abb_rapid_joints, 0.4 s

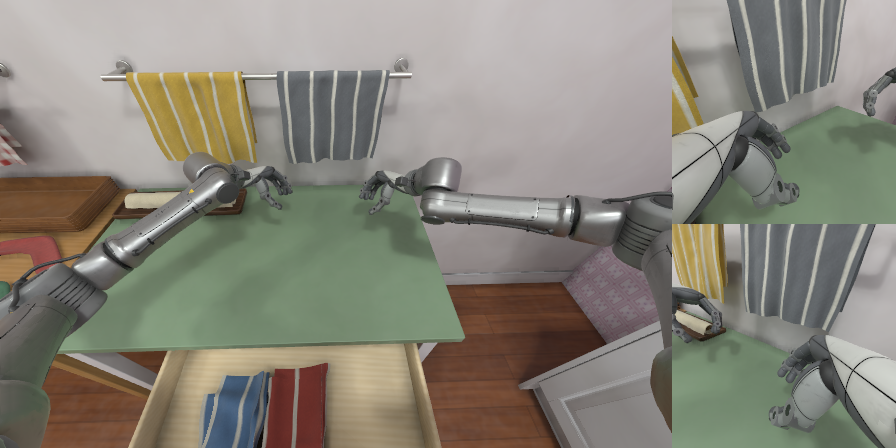R joints 63 56 -78 104 44 -28 78, 702 -96 933, -2 49 -87, 96 24 12, 45, tips 14 21 134, 25 82 136, 7 82 136, -12 82 131. L joints 41 46 -37 100 59 -51 41, 725 161 933, -2 -49 -87, -96 24 -11, 46, tips 14 -20 134, 25 -82 135, 7 -82 135, -12 -82 132. Torso joints 728. Base. Head 0 46. Camera 137 0 1428, 69 0 -72, 0 -100 0
T_ROB_R: MoveAbsJ [62.6,56.1,-78.1,104.4,44.1,-28.0,78.3], vmax, fine, tool0;
T_ROB_R: g_MoveTo 44.8;
T_ROB_R: Set_thumb [13.6,20.6,134.1];
T_ROB_R: Set_index [25.0,81.5,136.0];
T_ROB_R: Set_middle [6.7,81.7,135.7];
T_ROB_R: Set_ring [-11.8,82.1,131.4];
T_ROB_L: MoveAbsJ [40.9,45.5,-37.2,99.5,59.2,-51.0,40.6], vmax, fine, tool0;
T_ROB_L: g_MoveTo 45.8;
T_ROB_L: Set_thumb [13.5,-19.8,134.0];
T_ROB_L: Set_index [25.3,-81.9,135.5];
T_ROB_L: Set_middle [6.7,-81.7,135.2];
T_ROB_L: Set_ring [-11.8,-82.0,131.8];
Set_torso [727.7];
Set_base [0.0,0.0,0.0];
Set_head [0.0,45.8];

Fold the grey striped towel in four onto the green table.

T_ROB_R: MoveAbsJ [58.2,52.2,-71.5,95.3,38.3,-28.1,86.5], vmax, fine, tool0;
T_ROB_R: g_MoveTo 47.8;
T_ROB_R: Set_thumb [13.6,18.6,134.0];
T_ROB_R: Set_index [25.0,82.7,135.5];
T_ROB_R: Set_middle [6.7,82.7,135.7];
T_ROB_R: Set_ring [-11.8,83.1,131.4];
T_ROB_L: MoveAbsJ [40.4,38.3,-35.3,94.9,45.8,-49.6,53.5], vmax, fine, tool0;
T_ROB_L: g_MoveTo 47.0;
T_ROB_L: Set_thumb [13.7,-19.4,134.1];
T_ROB_L: Set_index [25.3,-82.0,135.4];
T_ROB_L: Set_middle [6.6,-82.2,135.2];
T_ROB_L: Set_ring [-11.8,-83.1,131.8];
Set_torso [726.9];
